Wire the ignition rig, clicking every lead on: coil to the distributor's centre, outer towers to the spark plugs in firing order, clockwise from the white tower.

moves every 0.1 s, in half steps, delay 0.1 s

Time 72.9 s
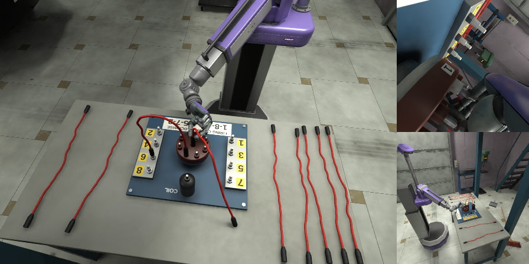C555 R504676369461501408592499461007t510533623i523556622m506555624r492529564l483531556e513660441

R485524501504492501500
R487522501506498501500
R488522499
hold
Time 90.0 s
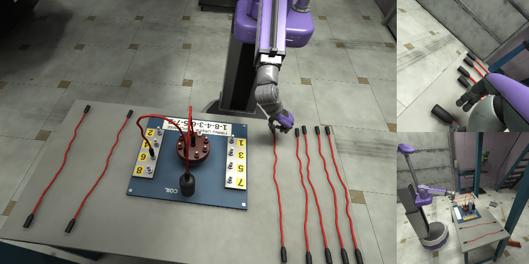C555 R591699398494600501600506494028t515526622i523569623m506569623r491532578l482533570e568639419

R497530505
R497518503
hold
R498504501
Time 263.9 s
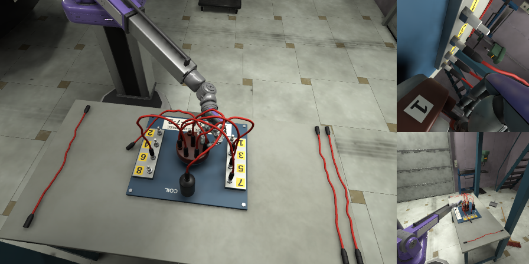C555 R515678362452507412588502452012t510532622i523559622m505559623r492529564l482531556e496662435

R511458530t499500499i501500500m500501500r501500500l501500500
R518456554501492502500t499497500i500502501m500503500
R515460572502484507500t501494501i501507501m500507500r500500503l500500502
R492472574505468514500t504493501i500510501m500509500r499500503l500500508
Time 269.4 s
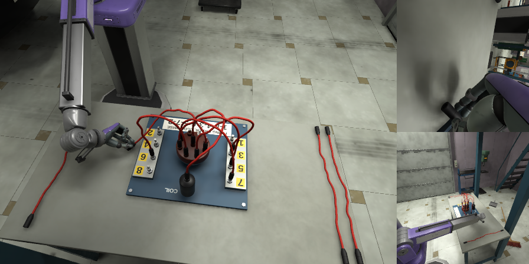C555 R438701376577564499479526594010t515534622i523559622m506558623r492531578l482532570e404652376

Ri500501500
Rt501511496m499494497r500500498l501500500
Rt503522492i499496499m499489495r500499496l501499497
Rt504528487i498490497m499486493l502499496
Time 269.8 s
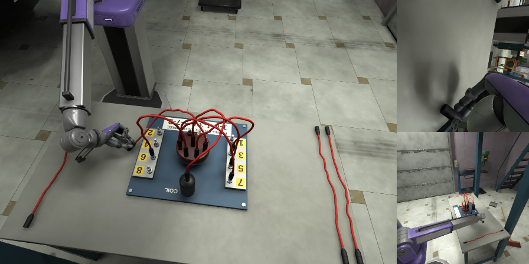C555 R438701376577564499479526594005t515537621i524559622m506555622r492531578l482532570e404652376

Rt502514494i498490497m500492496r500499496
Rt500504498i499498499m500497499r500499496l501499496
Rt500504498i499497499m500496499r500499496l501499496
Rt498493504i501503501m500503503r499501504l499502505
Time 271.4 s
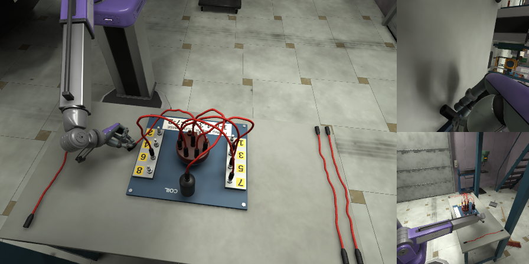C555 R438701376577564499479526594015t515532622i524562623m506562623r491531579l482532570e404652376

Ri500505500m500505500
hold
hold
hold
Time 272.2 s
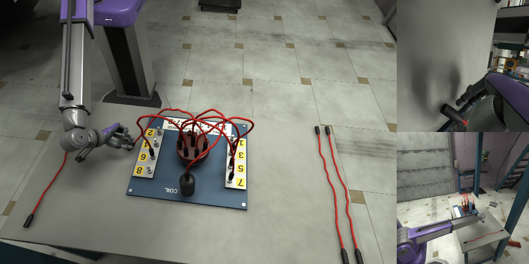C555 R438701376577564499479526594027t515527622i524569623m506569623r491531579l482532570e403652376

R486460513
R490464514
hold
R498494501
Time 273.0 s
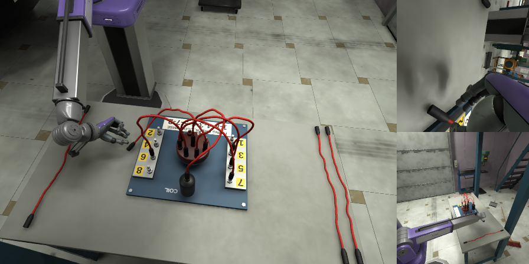C555 R435694378577564499479526594027t515527622i524569623m506569623r491531579l482532570e401646378

R510502500481492528500
R513502499480494532500
R513512497484496525500
R516526496
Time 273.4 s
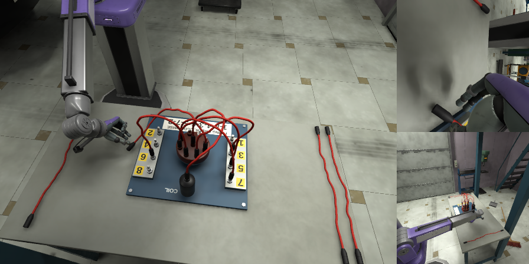C555 R437696377562578493468533589027t515527622i524569623m506569623r491531579l482532570e413640382

R514528495
R511520499500500500500
R506512501
hold
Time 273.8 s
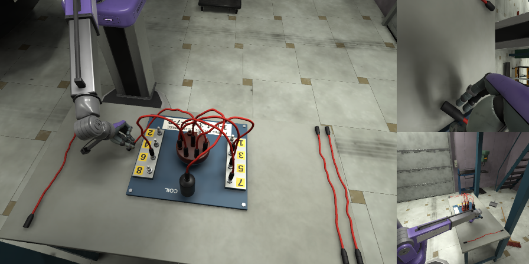C555 R440701376560579492467534588027t515527622i524569623m506569623r491531579l482532570e415644381

R500498502
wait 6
Rt500503500i500497500m500498500
Rt500505500i500494500m500495500
Rt500505500m500495500
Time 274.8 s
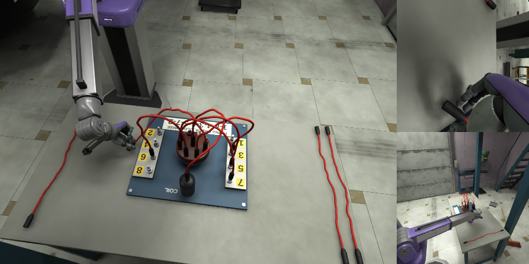C555 R440702376560579492467534588026t515527622i524568623m506568623r491531579l482532570e416645381

Rt500505500i500494499m500495500
Rt500504500i500495499m500495500
Rt500504500i500496499m500495500
Rt500499500i500502500m500495500
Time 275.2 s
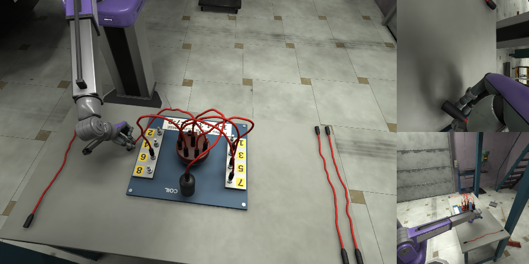C555 R440702376560579492467534588014t515532622i524562623m506562623r491531579l482532570e416645381

Rm500495500
Rt501507498i499500500m500497499
Rt502519493i498493498m499494496r500499496l501500498
Rt503527488i498488497m499490494l502499496
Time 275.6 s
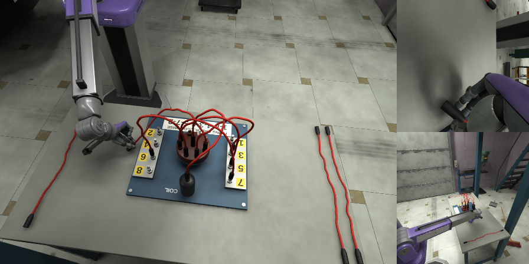C555 R440702376560579492467534588013t515532622i524563623m506557623r491531579l482532570e416645381

Rt502519492i499491498m499490495
Rr500499496l502499496
Rt503518492r500499496l501499496
Rt503519492i498490497r500499496l501499496
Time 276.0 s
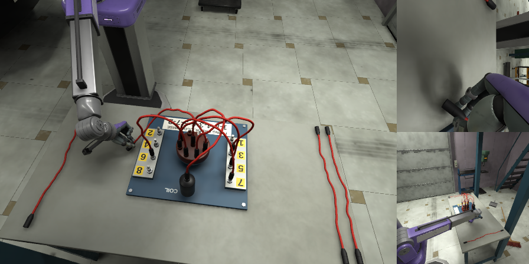C555 R440702376560579492467534588009t515537621i524562623m506559623r491530573l483530563e416645381

Rt503520491m500489495r500499496l501499496
Rr500499496l501500497
Rt503521491i499489497m499488495r500499496
Rr500499496l500501498
R499492504t503522490m499488494r500499496
R501472504t503523490i498488497m500487494r500500496l500501498
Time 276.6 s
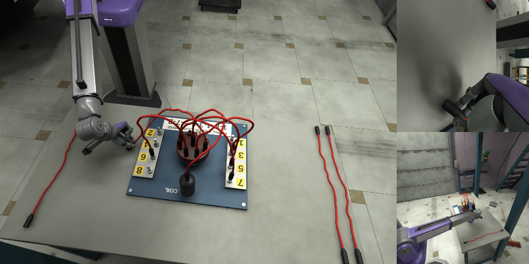C555 R440702376560579492467534588008t515537621i524562623m506558623r491528568l484530559e416645381

R505452505500502498500t503523489r500500496
R511444507500510490500t503524489i498487497
R519446507501518480500t503525488i498486496m498486493r500500497
R521460505503524470500t504527487i498486496m497485493
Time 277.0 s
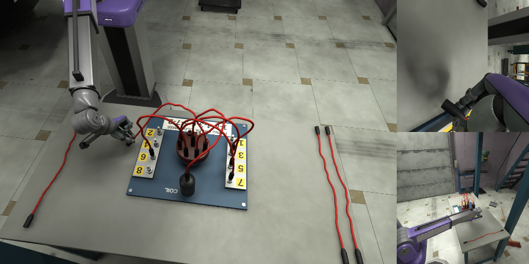C555 R442692377564576489473535590008t515536621i524561623m508558623r492528566l483531557e415638383

R521472505505530464500i497486496
R523478506503532462500m498484493
R523480506503534462500
R524480504504534460500
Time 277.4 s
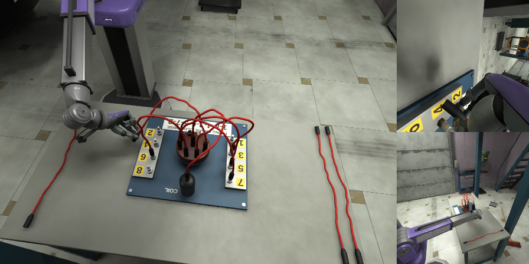C555 R448686377577559476502535593007t515536621i523561623m503556623r492528565l483531556e407638388

R526478504504532460500
R526478504503534462500
R526478504505534462500
R526480504505532462500
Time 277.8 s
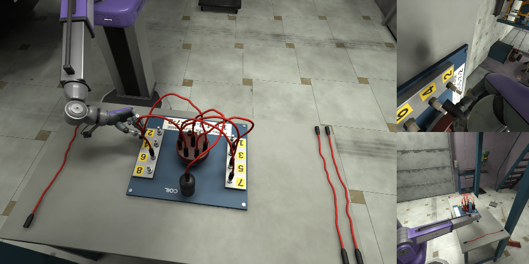C555 R455680377582536456537525589007t515536621i522561623m502556623r492528565l483531556e401645399

R524482504505530464500
R524482504504528468500
R524484504505528470500
R522488503505524472500
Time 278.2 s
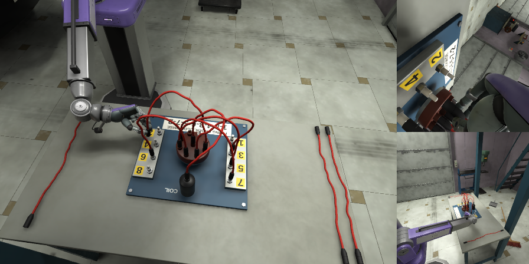C555 R461676377577519439560510579007t515536622i522561623m502556623r492528565l483531556e401652408

R520494503503520478500
R517508498502514484500
R514520495500510490500
R507514496
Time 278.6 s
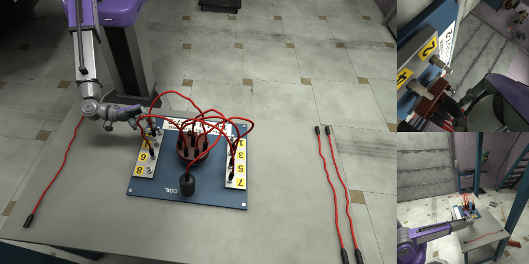C555 R465677376572511431569500572007t515536622i522561623m502556623r492528565l483531556e404659413

hold
R499498504
hold
hold
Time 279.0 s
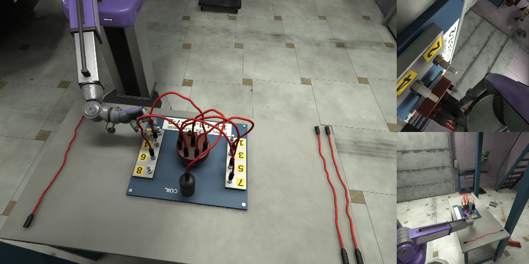C555 R465678376571511431570500572007t515536622i522561623m502556623r492528565l483531556e405660413

R498498501
R494504499
R493510496
R495510497
R496508499
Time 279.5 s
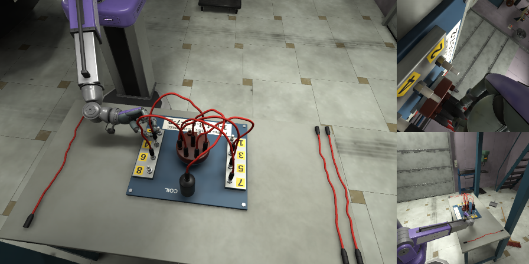C555 R464680375571511431570500572007t515536622i522561623m502556623r492528565l483531556e404661412

R498508501
R498508501
R500506502
hold
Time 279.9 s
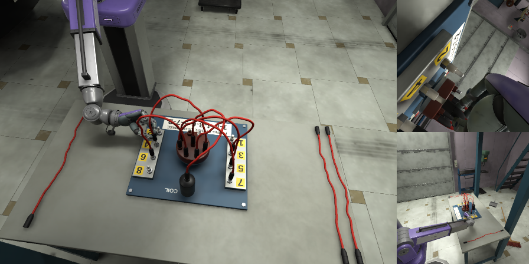C555 R464682375571511431570500572007t515536622i522561623m502556623r492528565l483531556e404663412

hold
hold
R498500501
R500504502
hold
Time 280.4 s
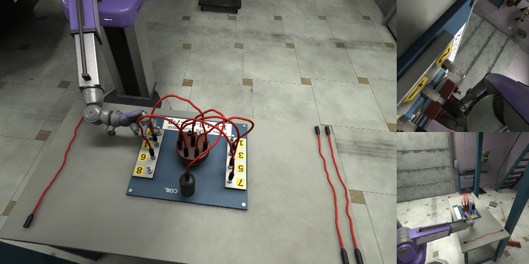C555 R464682375571511431570500572007t515536622i522561623m502556623r492528565l483531556e404663412

hold
hold
R498508501498496501500t507541474i497477491m503479487r500501498l500500502
R497514503495492505500t511552457i496468485m502472480
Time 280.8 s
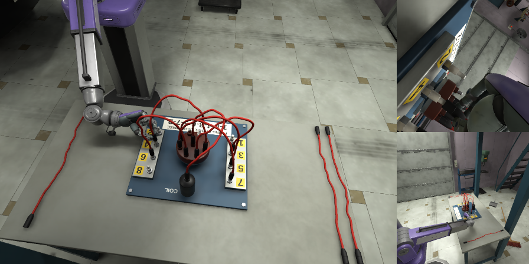C555 R464683375571510431570500572007t514536622i522561622m502556623r492528565l483531556e404664412

R498522501495494505500t512552455i494468485m501470479l500500501
R496524499t512554453i491468484m499468477
R497528497t512553454i493467484
R498532493501498502500
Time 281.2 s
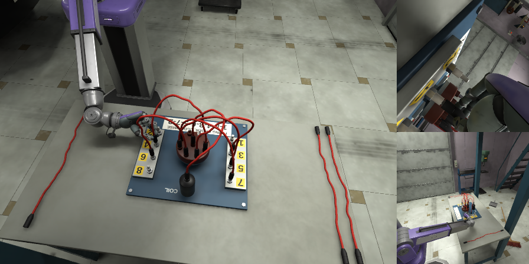C555 R464686376574509433567504574006t514537621i524560622m505556623r492529564l483531557e404667410

R494530492501490502500
R492532490501486502500
R494534492501498502500
R497534497503514505500
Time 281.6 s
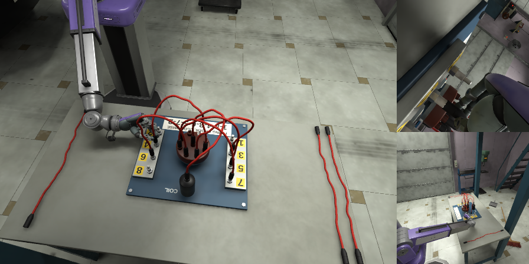C555 R464686376578508438562503578007t511537621i523560622m505557624r492529564l483531557e403668406

R500532500503522505500
R500532498500522506500
R497530495500506506500
R494526490501490504500
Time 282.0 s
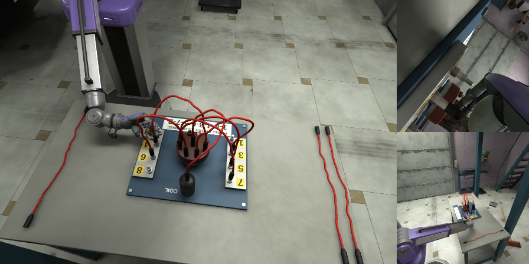C555 R465688376570508430571502571007t507536621i523559622m505558624r492529564l483531557e405669413

R494526490501490504500
hold
hold
R495518495t514546470i496474489m499472483
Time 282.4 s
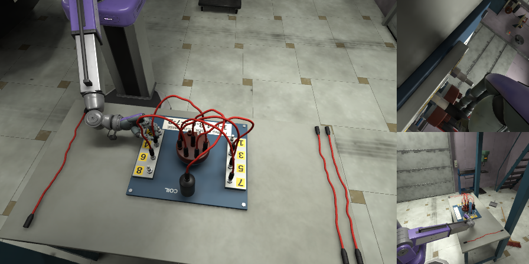C555 R464688376574508434566502575007t507536621i523559622m505558624r492529564l483531557e404669409

R497508497t504518494i499491498m500490496r500500499
R498500500t500499500i500501500m500501500r500500501
R496490501499500504500r499500500
R485476511t500499499m500501499r500500499
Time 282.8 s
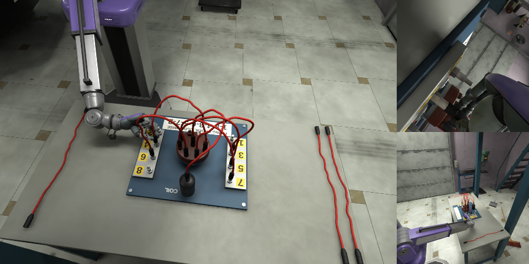C555 R464687376574510433567503574011t508535622i523561623m505560625r492529565l483531557e404667411

R473464524i500499500r500500499
R462462538500508500500t500497499i500502500m500502499
R459470548502520500500t503494501i500506501m500505500r500500503l500499504
R468494548504534501500t505492501i500510500m501508499r500501507l500500504
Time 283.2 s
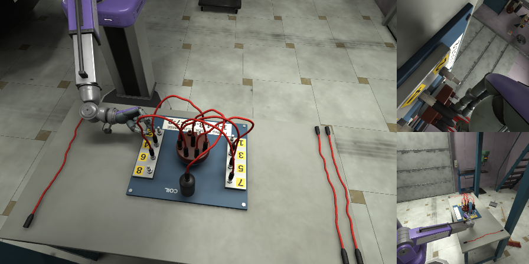C555 R459682380572510432568504573012t507534620i523561623m505560624r492529565l483531557e400662416

R478518540506546501500t506493501i500508500m501507499r500501505l500501507
R481526534508554502500t504496501i500504500r500500503l500501505
R479526534510558502500t503499500r499502507l500501507
R478524532511558505500i500499499l500501504
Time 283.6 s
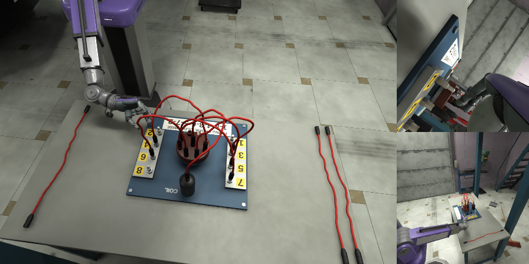C555 R453683388548514413587502549029t513526622i523571624m506568623r492530571l482531563e400661439

R475520525513556505500t501501500i500498499r499502504
R471516518513552505500r500501502l500501502
R469514515513546505500r500500501l500500504
R471516516518540509500
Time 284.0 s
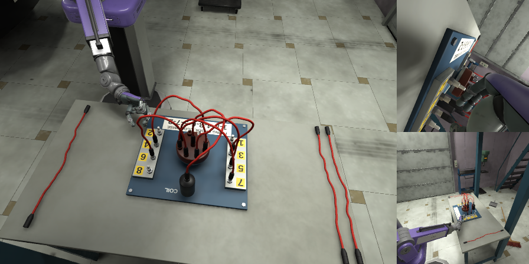C555 R447688392510523403599502511027t515526622i523569623m506569623r491532577l482532567e407659457

R473518518527536509500l500500502
R474520520533532508500
R470518519537528507500
R456510512538528505500
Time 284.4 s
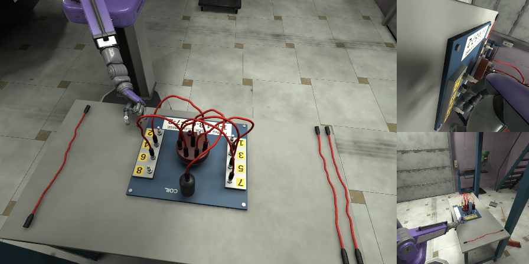C555 R439694397480543412598511483027t515527622i523569623m506569623r491532578l482532570e412653464

R441504506538530505500
R433502504540524504500
R430502507541518502500
R433500514543510494500
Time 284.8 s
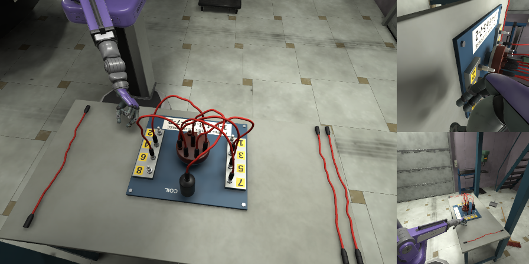C555 R428696399464562430593520470027t515527622i523569623m506569623r491532578l482532570e410646461

R433498520546504489500
R420494525549498483500
R402492529550496480500
R388490534549494475500
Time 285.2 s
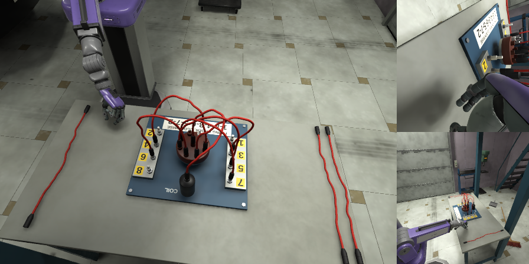C555 R411696405469586460594523476027t515527622i523569623m506569623r491532578l482532570e391636450

R384490537548494475500
R395492534543496478500
R406494528536496480500
R424496522529496484500
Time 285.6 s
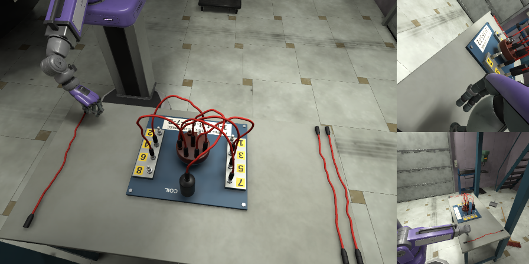C555 R389695413487599489598511486027t515527622i523569623m506569623r491532578l482532570e366635442

R442498517521498489500
R467500510512500495500
hold
R498500501502500500500
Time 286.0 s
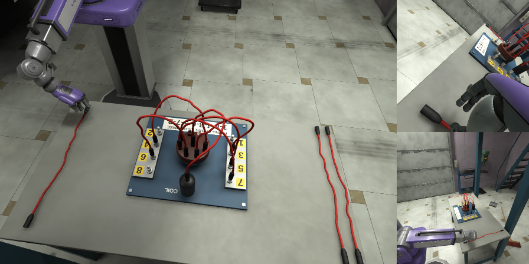C555 R380694416495600500599505489027t515527622i523569623m506569623r491532578l482532570e358636439

hold
R498500501
hold
hold
R500502500
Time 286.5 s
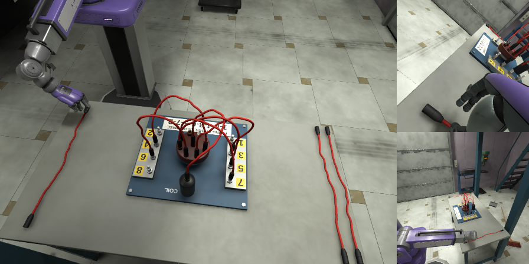C555 R380695416495600501599505489027t515527622i523569623m506569623r491532578l482532570e358636439

hold
hold
R498500501
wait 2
R496514517500500502500
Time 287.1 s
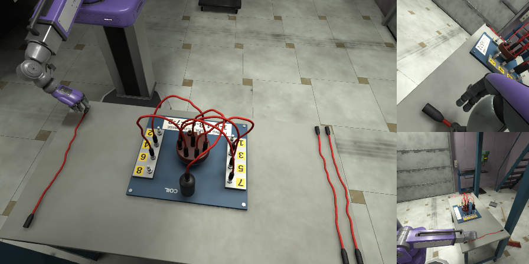C555 R380695416495600501599505489027t515527622i523569623m506569623r491532578l482532570e358637439

R494530533500498502500
R494538532
R496540517
R498534508
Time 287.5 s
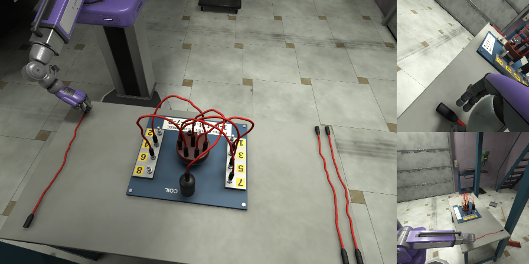C555 R379703422494600501599506490027t515527622i523569623m506569623r491532578l482532570e357642443

R499524504
R498512501
R498504501
Rm501500501
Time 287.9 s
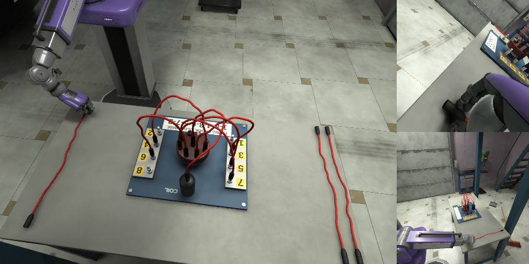C555 R379706422494600500599506490027t515527622i523569623m506569622r491532578l482532570e357645443

hold
Rt500501500i501501500m501501501
R498504501501500502500t500505500i500497500m500497501
hold
Rt500504500
Rt500504500i500497500m500495500
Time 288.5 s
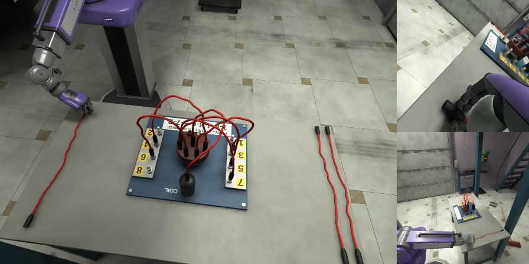C555 R379705422494600500599506490020t515531622i523566623m506567623r491532578l482532570e357645444

Rt500504500
Rt500504500i500497500m500495500
Rt500504500i500497500m500496500
Rt500498500i500497500m500496500
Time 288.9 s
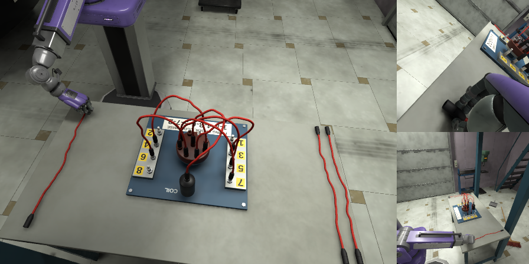C555 R379706422494600501599506490014t515534622i524564623m506563622r491532578l482532570e357645444

Rt500498500i500502500m500496500
hold
Rm500497501
Rm500496501
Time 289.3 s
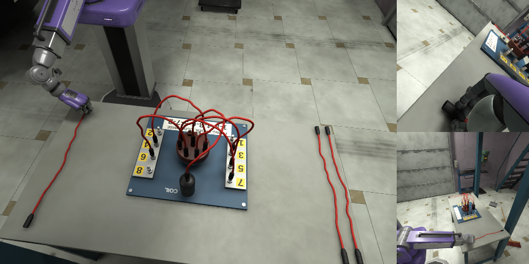C555 R379706422494600501599506490015t515532622i523565623m506559622r491532578l482532570e357645444

Rt501508497i500497499m500498499
Rt503521492i499490498m500493496r500499496l501500498
Rt504532484i498484495m499487492l501499496
Rt504530485i498484496m499484492r500499496l502499496
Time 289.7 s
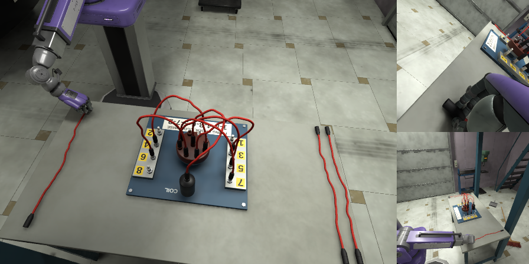C555 R379706422494600501599506490009t515536621i524562622m506559622r491531576l482532568e357645443

Rt504530484i498485495m499486493r500499496l502499496
Ri498485495m499485493r500499496l501500496
Rt504530484i497484495r500499496l501499496
Rr500499496l501499496
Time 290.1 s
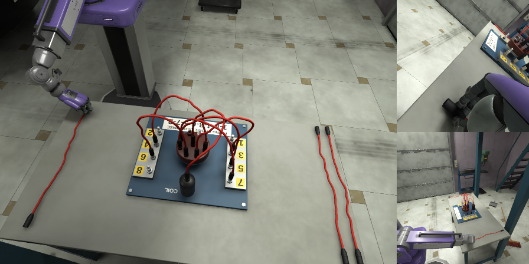C555 R379706422494600501599506490008t515537621i524562622m506558622r492530572l483531563e357645443

Rr500499496l501500496
hold
R498498501t505531483m499484492r500499496
R500480502r500500496l500500498
R506456501t504528486i498485496m498486494r500500496
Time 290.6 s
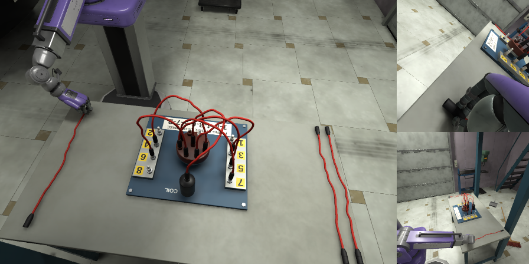C555 R378706422494600501599506490008t515537621i523562622m507558622r492529569l484531558e357645443

R528440503498504500500t502523490i499489497m496489496r500500496
R553436501495506497500m496489495r500500496
R581446497493508496500t502524490i499488497m498488495
R600458494493510496500t503527487i498486496m499486493
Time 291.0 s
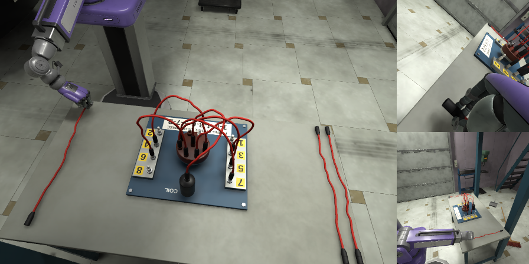C555 R387693422495600499599505487009t516536622i523561623m506558623r492528565l484531556e366634447

R609466492493510496500t503530484i498484495m499484492
R612468489493508496500t504534482i497482494m498483491
R612470489493508496500
R613470491492508498500
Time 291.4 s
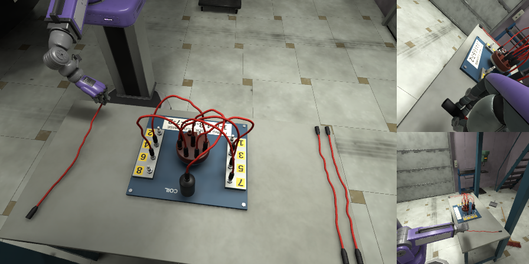C555 R410686420496600495598503480008t516536622i523560622m510557622r492528565l484531556e384629449

R615468494491508502500
R612468497490510506500
R613468503488512507500
R613466511487512511500
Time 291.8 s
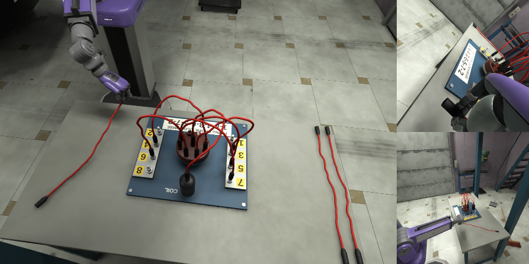C555 R431681419492599490597505474008t517536622i523560622m510557622r492528565l484531556e400624451

R606466520486514513500
R598466528484514515500
R590468535482514516500t503531484i498485495m496485493
R581474539480514516500t502525489i499488497m496488495
